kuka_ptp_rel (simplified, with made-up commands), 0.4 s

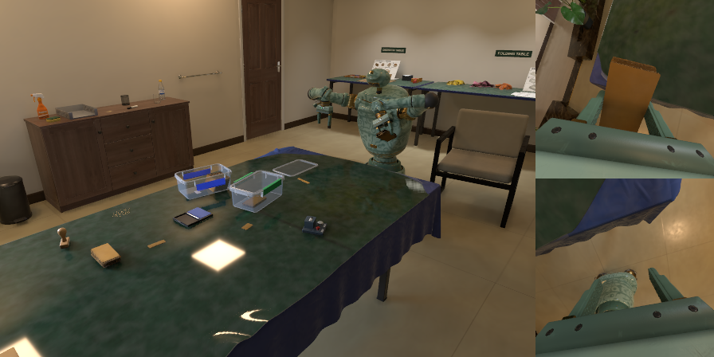R joints 123 40 -86 106 -119 123 20, 521 -170 182, 0 0 -100, 7 -100 0, 80. L joints 147 51 -119 126 124 -133 118, 524 342 199, 35 60 -72, 18 -80 -57, 64. Torso joints 149. Base. Camera 2384 1594 800, -57 -73 -38, -79 61 -1

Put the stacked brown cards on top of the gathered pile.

R: PTP_REL {A1 0.01, A2 -0.12, A3 -0.03, A4 -0.10, A5 -0.01, A6 0.02, A7 0.01}
L: PTP_REL {A1 -0.10, A2 0.12, A3 0.04, A4 -0.04, A5 -0.13, A6 0.03, A7 -0.12}
L: GRIP(57.0)
SET_base({forward 3.4, left -14.9, turn_left 0.93})
